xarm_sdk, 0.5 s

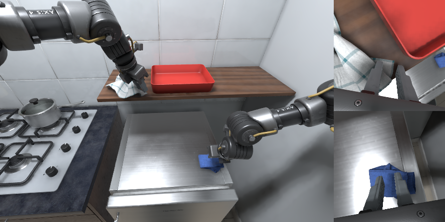R 511 -251 940, 50 -1 -87, -1 -100 0, 20. L 668 60 1204, 34 -26 -91, -69 -72 -5, 25. Base. Head -4 39. Camera 136 -6 1504, 78 -5 -63, -7 -100 0
right.set_servo_cartesian([511.0, -250.9, 939.7, 179.7, -30.0, -0.5])
right.set_gripper_position(154)
left.set_servo_cartesian([668.3, 59.6, 1204.2, -176.8, -24.9, -45.1])
left.set_gripper_position(193)
base.move(0.0, 0.0, 0.0)
head.move(-4.0, 38.9)

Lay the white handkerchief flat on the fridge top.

right.set_servo_cartesian([511.1, -250.9, 939.6, 179.7, -30.0, -0.5])
left.set_servo_cartesian([675.4, 53.3, 1180.6, -176.8, -24.9, -45.8])
